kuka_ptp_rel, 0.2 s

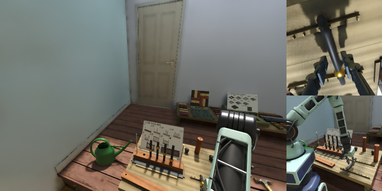R joints 44 52 -10 123 -54 -19 30, 328 -328 249, 28 -12 -95, 41 91 1, 36. Torso joints 459. Base. Camera 13 124 1066, 93 -11 -34, -12 -99 0

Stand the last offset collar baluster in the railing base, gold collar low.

PTP_REL {A1 -0.88, A2 2.17, A3 -0.77, A4 -0.88, A5 1.86, A6 -1.32, A7 -1.14}
